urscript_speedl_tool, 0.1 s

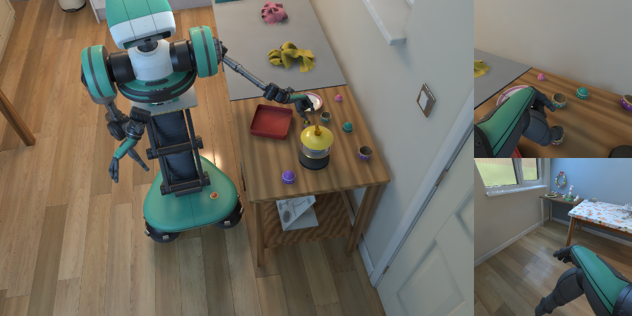R -462 1206 869, 21 84 -50, -92 0 -39, 96, tips 15 -12 123, 21 106 124, 4 106 125, -13 107 122, -28 104 102. L 257 1384 1303, 50 73 -47, -69 0 -73, 20, tips 15 -22 125, 15 -71 126, 6 -43 70, -10 -41 62, -22 -40 56. Base. Camera 1448, -4 79 61, 100 6 0

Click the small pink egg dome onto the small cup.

speedl(in_tool([0.000, 0.000, 0.000, 0.00, 0.00, 0.00]), a=5) # right
rq_move(0) # right
set_thumb([0.000, 0.000, 0.000]) # right
set_index([0.000, 0.000, 0.000]) # right
set_middle([0.000, 0.000, 0.000]) # right
set_ring([0.000, 0.000, 0.000]) # right
set_little([0.000, 0.000, 0.000]) # right
speedl(in_tool([-0.003, -0.213, -0.009, 0.27, -0.05, -0.39]), a=5) # left
rq_move(179) # left
set_thumb([0.000, 0.000, 0.000]) # left
set_index([0.000, 0.000, 0.000]) # left
set_middle([0.000, 0.000, 0.000]) # left
set_ring([0.000, 0.001, 0.014]) # left
set_little([-0.001, 0.001, 0.015]) # left
set_base([0.000, 0.000, 0.00])
